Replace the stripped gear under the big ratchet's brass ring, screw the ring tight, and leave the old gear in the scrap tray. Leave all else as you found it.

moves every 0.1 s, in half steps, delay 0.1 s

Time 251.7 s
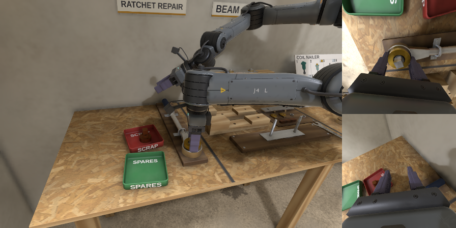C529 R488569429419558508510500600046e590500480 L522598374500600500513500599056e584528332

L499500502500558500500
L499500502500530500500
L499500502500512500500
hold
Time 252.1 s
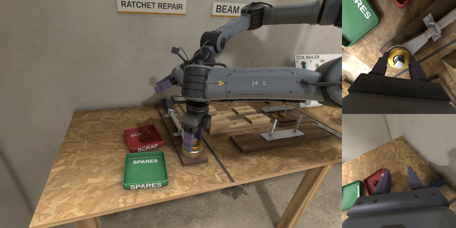C529 R488569429419558508510500600046e590500480 L522598374500600500558500581063e583525332

hold
hold
hold
hold
L500500500500466500500
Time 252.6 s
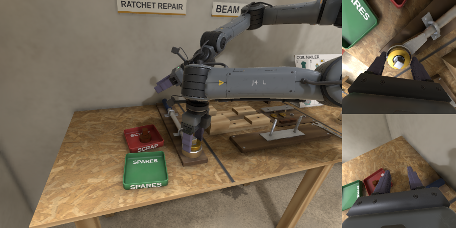C529 R488569429419558508510500600046e590500480 L522598374500600500559500581068e583525332

L500500500500430500500e508518500
L500500500500410500500
L500500500500398500500
L500500500500392500500
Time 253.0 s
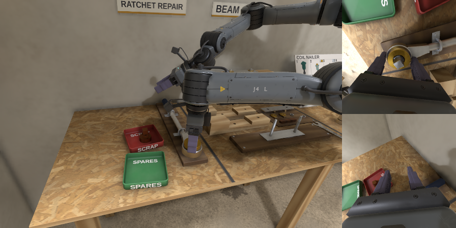C529 R488569429419558508510500600046e590500480 L522598374500600500509500600068e584528332

L500500500500392500500
L500502500498394499500e528542512
L499500502498392499500
L504502499500392500500
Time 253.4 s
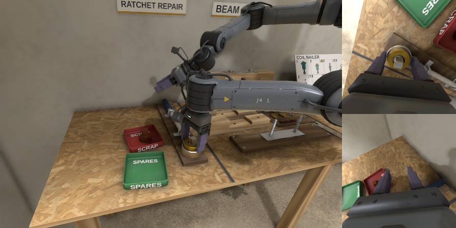C529 R487569429419558508510500600046e590500480 L522598374501600500433500574068e588534334

L500500500499394502500
L499502498498394499500
L500500500500392500500
L501500502499392502500
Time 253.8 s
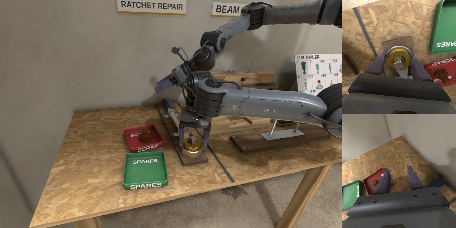C529 R488569429419558508510500600046e590500480 L522598374501600500400501502068e595542336

L502500501498394499500
L500500500500394500500
L498500499499394502500
L500502500500394500500
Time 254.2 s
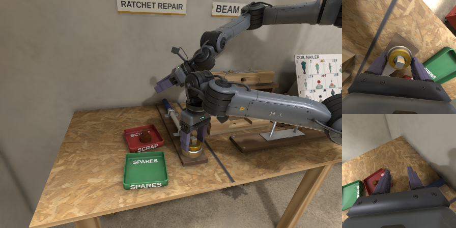C529 R488569429419558508510500600046e590500480 L522598374500600500431500428068e600548337

L500500500500394500500
L498500499500392500500
L500500500500392500500
L500500500498394499500
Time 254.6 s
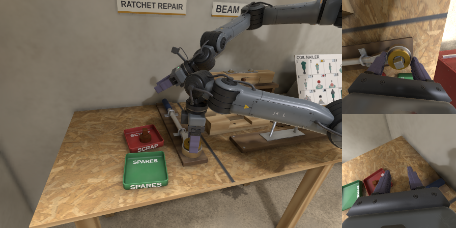C529 R488569429419558508510500600046e590500480 L522598374501600500505500400068e603551337

L500500500498394499500
L500500500499394502500
L500500500499394502500
L500500500500392500500
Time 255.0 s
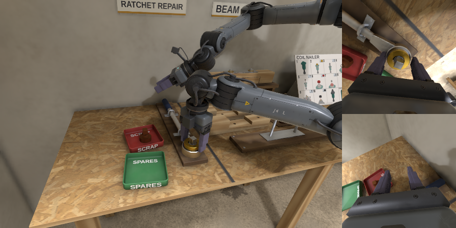C529 R488569429419558508510500600046e590500480 L522598374500600500576500436068e604552337

L498500501500394500500
L499500502500394500500
L500500500500398500460e495496503
L500500500498424499460
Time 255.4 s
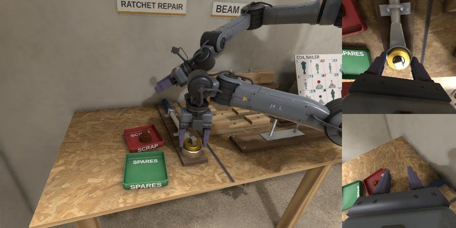C529 R488569429419558508510500600046e590500480 L522598374500600500599500511068e603550338

L501498498498456499460
L500498500500480500500
L500502500500494500460
L502502501500500500490
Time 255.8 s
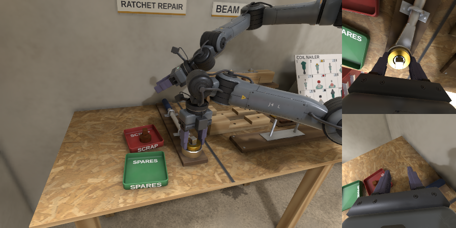C529 R487569429419558508510500600046e590500480 L521598374500600500591500541056e602550339

L502502501500502500490
L502502501500502500490
hold
L502502501500500500500
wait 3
L502502501500532500500
L502502501500568500500
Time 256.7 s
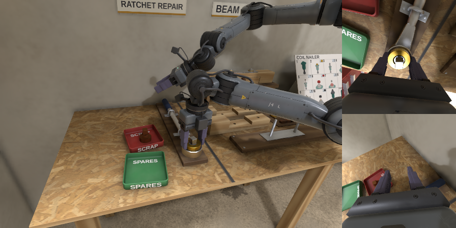C529 R487569429419558508510500600046e590500480 L521598374500600500591500540056e602550339

L502502501500590500500
L502502501500600500500
L502502501500604500500
L504502501501606498500
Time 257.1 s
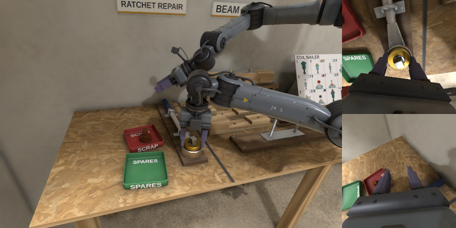C529 R487569429419558508510500600046e590500480 L521598374500600500598500480056e603551338

L504502501501604498500
L504502501501604498500
L504502501501604498500
L504502501500606500500
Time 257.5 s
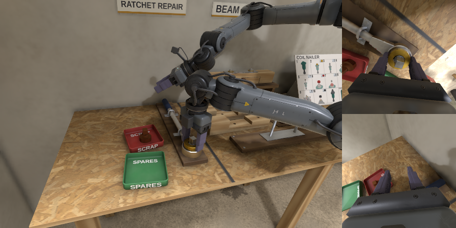C529 R487569429419558508510500600046e590500480 L521598374500600500554500416056e604552337

L504502501500606500500
L504502501501604498500
L504502501501604498500
L504502501501606498500
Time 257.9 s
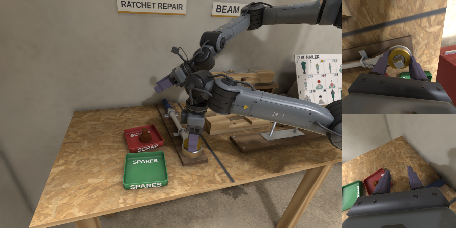C529 R487569429419558508510500600046e590500480 L521598374500600500478500402056e603551337

L504502501501606498500e479478501
L504502499501604498500
L502502499501602498500
L502502499498602499500
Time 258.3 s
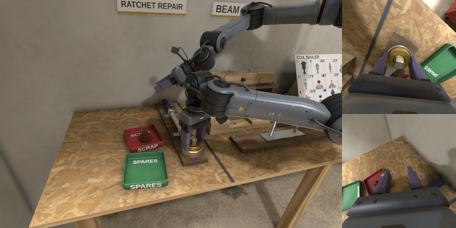C529 R487568429419557508510500600046e590500480 L521598374500600500415500448056e599547337

L502502501498604499500
L502502501501604498500
L502502501501604498500
L502502501500604500500
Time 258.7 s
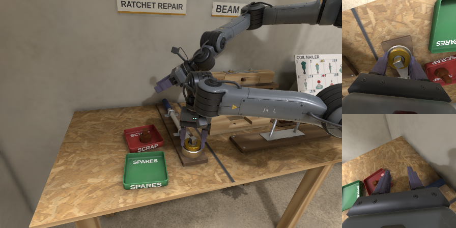C529 R487569429419558508510500600046e590500480 L521598374500600500403500524056e594541336

L502502501500602500500
L502502501500602500500
L502502501500604500500
L502502501498604499500
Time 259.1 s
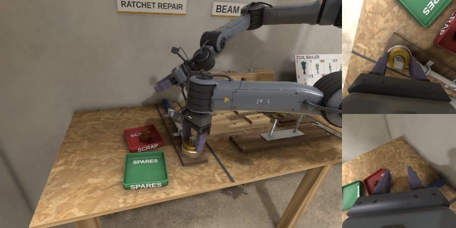C529 R487569429419558508510500600046e590500480 L521598374500600500449500586056e587533333

L502502501498602499500
L502502501500604500500
L502502501500604500500
L502502501500604500500e494488500
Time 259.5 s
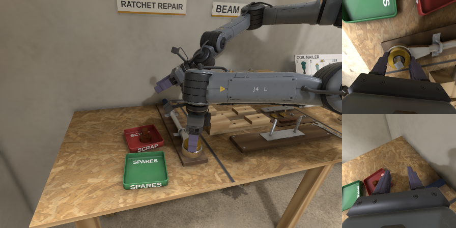C529 R487569429419558508510500600046e590500480 L522599374500600500526500597056e584528332

L502502501500604500500
L502502501500598500512
L502502501500574500500
L502502501500544500500
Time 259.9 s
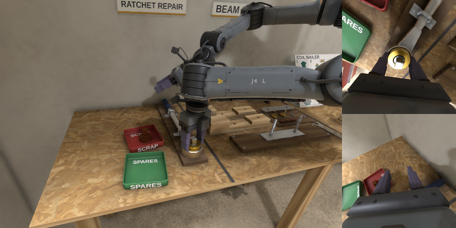C529 R487569429419558508510500600046e590500480 L521599374500600500586500551056e582524332

L502500501500520500500
hold
hold
hold
